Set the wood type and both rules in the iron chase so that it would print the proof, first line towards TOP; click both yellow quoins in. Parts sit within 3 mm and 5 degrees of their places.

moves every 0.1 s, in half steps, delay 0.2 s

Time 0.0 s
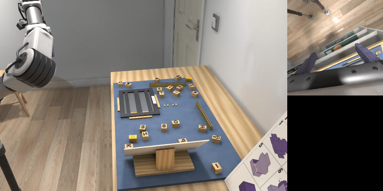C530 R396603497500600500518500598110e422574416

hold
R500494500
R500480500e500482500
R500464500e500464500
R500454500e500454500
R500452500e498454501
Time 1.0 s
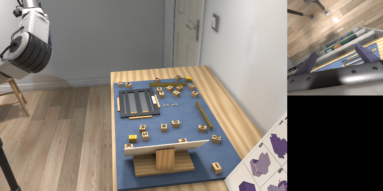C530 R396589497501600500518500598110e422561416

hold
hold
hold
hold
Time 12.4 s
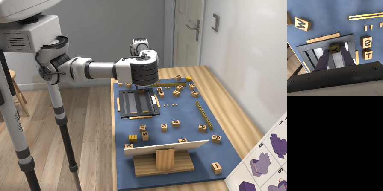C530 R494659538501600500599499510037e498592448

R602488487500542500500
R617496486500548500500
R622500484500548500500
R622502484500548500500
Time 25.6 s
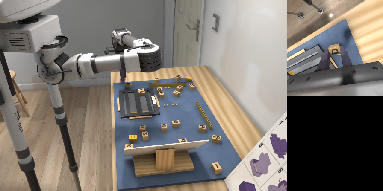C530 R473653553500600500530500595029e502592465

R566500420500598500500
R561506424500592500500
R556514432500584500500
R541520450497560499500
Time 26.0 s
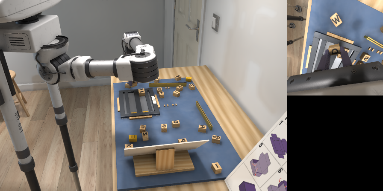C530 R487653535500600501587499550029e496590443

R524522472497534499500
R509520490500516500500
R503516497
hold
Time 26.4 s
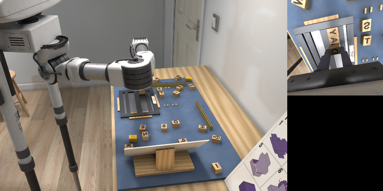C530 R494658526501600500599499513029e493591436

hold
hold
hold
hold
R499504503
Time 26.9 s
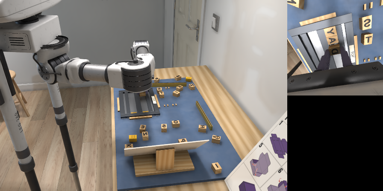C530 R494659525500600500599500512029e493592436

R500506504
R500508504
R499510503
R501510502
R501510502
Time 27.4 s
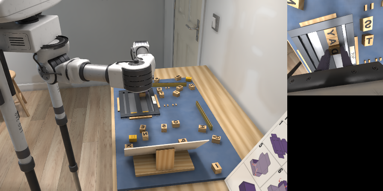C530 R494661526500600500599500512029e493592437

R499508503
R499506503
R501504502
R501504502500500500510
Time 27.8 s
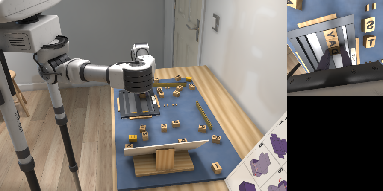C530 R494662526500600500599500512029e494593437

R500504500499500498508
hold
hold
hold
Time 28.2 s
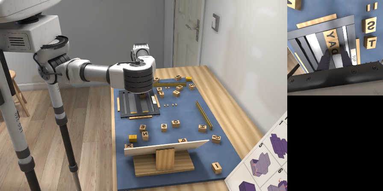C530 R494663527501600500599499512033e494593437

hold
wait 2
R500490500
R501480502500498500500
R508470503500494500500
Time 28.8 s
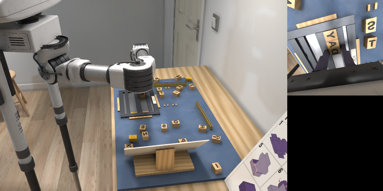C530 R494663527501600500599499512037e494593437

R517466506501486502506
R549470516500464500500
R578478526500440500500
R601488536500424500500
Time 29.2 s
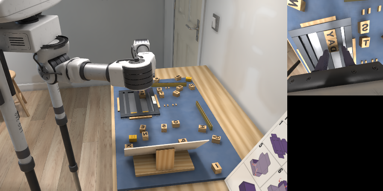C530 R500656528501600500597499526042e494590439

R614496540500414500500
R618500541500408500500
R621502542502408499500
R621502542501408497500
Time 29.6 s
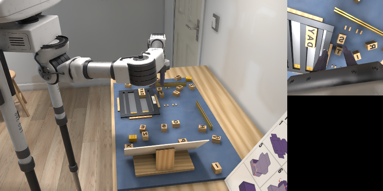C530 R520654535500600500570500572043e499592450

R618502541501410497500
R613506539501414497500
R603510536501422497500
R574514526499444498500
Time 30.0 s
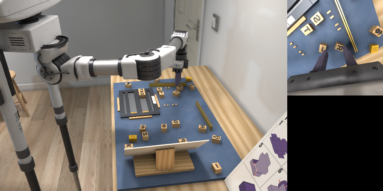C530 R546654544500600500509500600043e503596468

R542516514499468498500
R517514506501486497500
R505512502501496497500
hold
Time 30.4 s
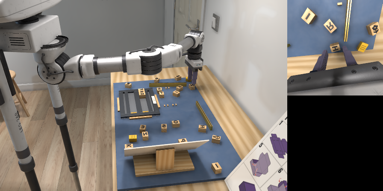C530 R560657549500600500473500596043e503598479

hold
hold
R500512500497500499500
R500522500
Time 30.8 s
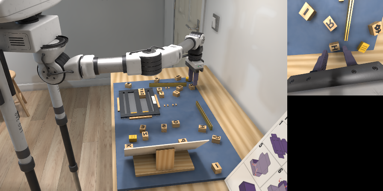C530 R560658549500600500472500596043e503598479

R500526500
R502522499
R502514499
R500508500500498500500
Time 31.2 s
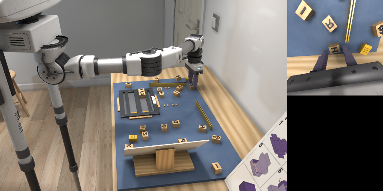C530 R560663549501600499472501596043e503600479

hold
hold
R500500500500500500481
hold
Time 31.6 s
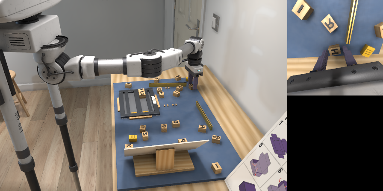C530 R560664549501600499471501596043e503601480

hold
hold
hold
hold
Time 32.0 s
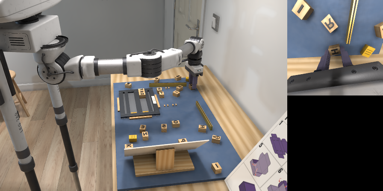C530 R560664549501600499471501596029e503601480

R500500500500500500493
R500500500500500500504
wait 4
R500490500
R498476501500502500500
R492462497500506500500
R481456490500514500500
R453460477500536500500
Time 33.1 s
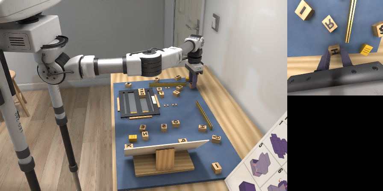C530 R559660549501600499473501596029e503599479

R425470464500560500500
R401482454501576502500e490492405
R387494449501586502500e482494402
R380500447501592502500e477492406
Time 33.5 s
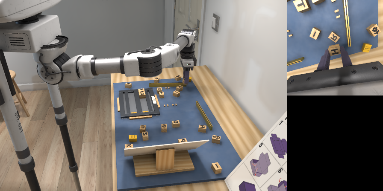C530 R544653542502600499513500599029e502594463

R379502445500592504500
R381498445501592502500
R381504446501592502500
R387508449501588502500
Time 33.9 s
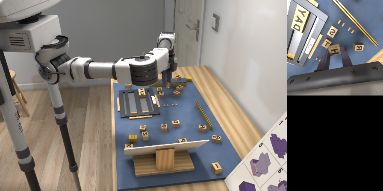C530 R518653530501600500573499568029e496592443

R399512455499578503500
R428520467499556503500
R457524482501532502500
R482522492501514502500
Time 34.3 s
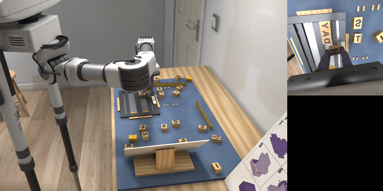C530 R497656521501600500598499519029e490590432

R497516497
R500508500
hold
hold
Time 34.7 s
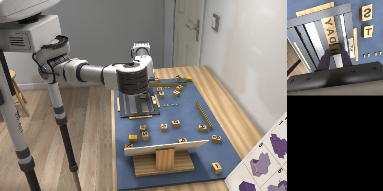C530 R495659520500600500599500513029e490591430

R500502500
R501506502499502498500
R500508504
R500510504
R501510502
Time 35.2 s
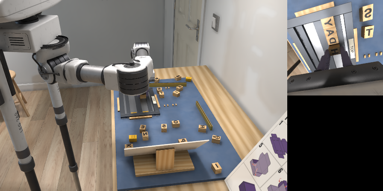C530 R495660520501600500599499512029e490592431

R501510502
R499510503
R499510503
R499506503
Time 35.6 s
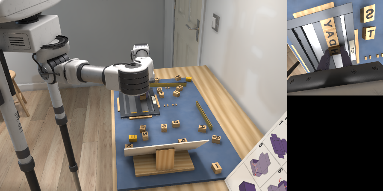C530 R495662521501600500599499512029e491593432

R501504502
R501504502500500500510
R500504500500500500508
hold
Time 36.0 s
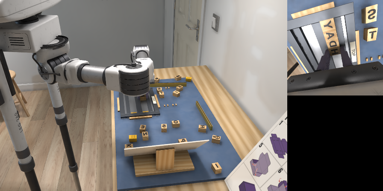C530 R495663521501600500599499512029e491593432

hold
hold
hold
hold
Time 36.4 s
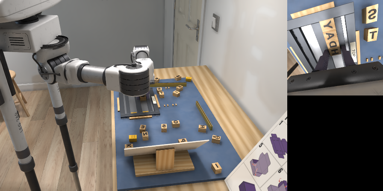C530 R495664521501600500599499512037e491593432

hold
R500490500
R501480502
R503470503500494500500
R510464503500484500500
R524468508500460500500
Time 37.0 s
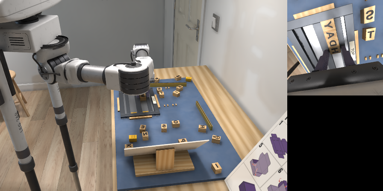C530 R495660521501600500599499514037e491591432

R537476514500434500500
R549488518500416500500e512512519
R555496520500406500500
R557500521500400500500
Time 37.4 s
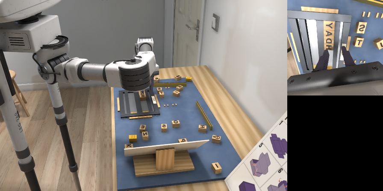C530 R503654524501600500583499555037e492591435

R557502521500400500500
R554506518500406500500
R549508516500414500500
R535512513499438498500
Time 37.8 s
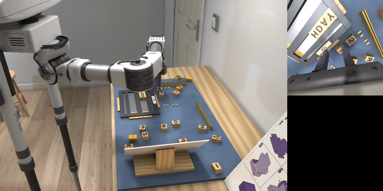C530 R515655528500600500525500597037e495594441

R520516507499464498500
R508514503
R503510501500496500500
hold
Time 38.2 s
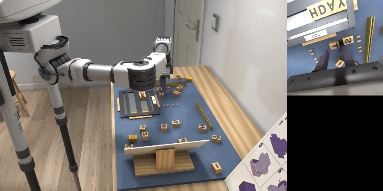C530 R520658530501600500493500600037e497596444

hold
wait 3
R499500498
hold
hold
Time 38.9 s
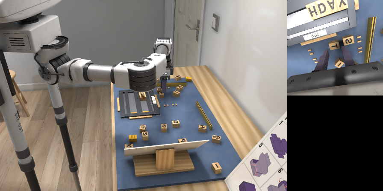C530 R520658530501600500493500600037e497596444

hold
R498510501
R497520499
R499524498
R500522500
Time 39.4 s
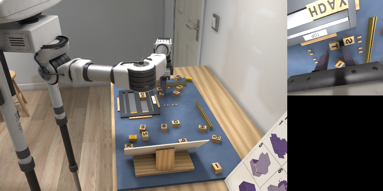C530 R520660530501600500493500600037e497597444

R500516500
R500508500
R500504500
hold
